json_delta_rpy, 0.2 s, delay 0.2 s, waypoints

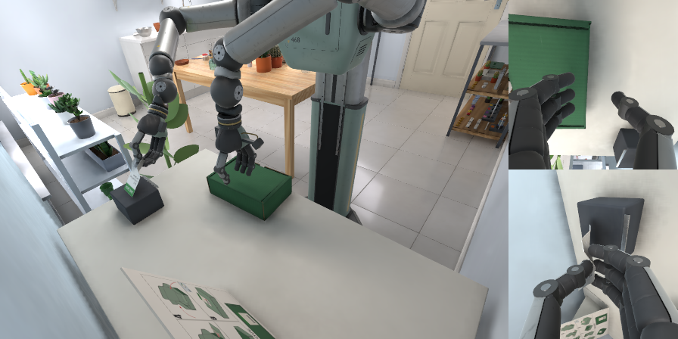R 685 -258 954, 69 15 -71, -72 2 -69, 0, tips 0 -8 144, 23 3 144, 0 5 147, -23 0 145. L 557 24 945, 7 0 -100, 100 4 7, 48, tips 0 34 145, 23 -32 146, 0 -32 147, -23 -32 146. Base. Camera 949 490 1386, -58 -57 -58, -66 75 -9

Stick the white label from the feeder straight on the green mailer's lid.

{"right": {"position": {"x": -58.3, "y": 52.1, "z": 32.1}, "rotation": {"roll": 0.4, "pitch": 0.1, "yaw": -0.5}, "thumb": {"thumb_x": 0.0, "thumb_y": 7.3, "thumb_z": -3.3}, "index": {"index_x": 0.0, "index_y": -0.3, "index_z": -0.1}, "middle": {"middle_x": 0.0, "middle_y": -8.1, "middle_z": -3.2}, "ring": {"ring_x": 0.0, "ring_y": -0.1, "ring_z": -0.5}}, "left": {"position": {"x": 0.1, "y": 0.2, "z": 0.0}, "rotation": {"roll": 0.0, "pitch": 0.2, "yaw": 0.1}, "thumb": {"thumb_x": 0.0, "thumb_y": -0.3, "thumb_z": -0.1}, "index": {"index_x": 0.0, "index_y": -0.5, "index_z": 0.3}, "middle": {"middle_x": 0.0, "middle_y": -0.5, "middle_z": 0.4}, "ring": {"ring_x": 0.0, "ring_y": -0.5, "ring_z": 0.3}}, "base": {"forward": 0.1, "left": 0.0, "turn_left": 0.0}}
